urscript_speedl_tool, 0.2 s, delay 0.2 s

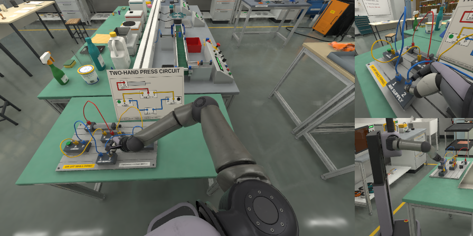R -321 591 264, -64 67 -37, -40 13 91, 3, tips 13 26 104, 14 46 106, 5 38 53, -8 37 47. Base. Camera 669, 0 79 62, 100 0 0

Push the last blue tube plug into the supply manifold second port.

speedl(in_tool([0.020, 0.019, -0.008, 0.00, 0.00, 0.00]), a=5)
rq_move(255)
set_thumb([-0.014, -0.068, 0.040])
set_index([-0.015, 0.060, 0.045])
set_middle([0.000, 0.000, 0.000])
set_ring([0.000, 0.000, -0.005])
set_base([0.000, 0.000, 0.00])
